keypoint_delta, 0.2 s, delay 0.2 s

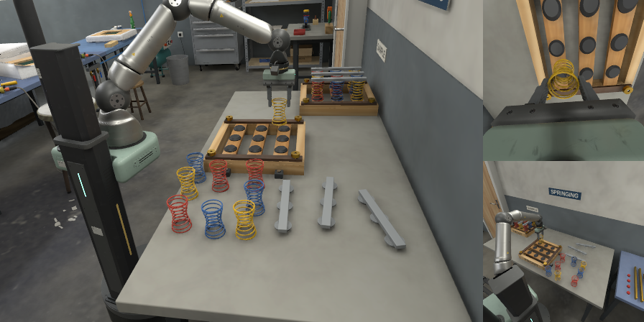R 111 455 1256, -1 100 0, -99 -1 17, 57. Base. Camera 628, -3 48 88, 100 6 0

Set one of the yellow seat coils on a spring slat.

R519528536492499502511500499 B500500500
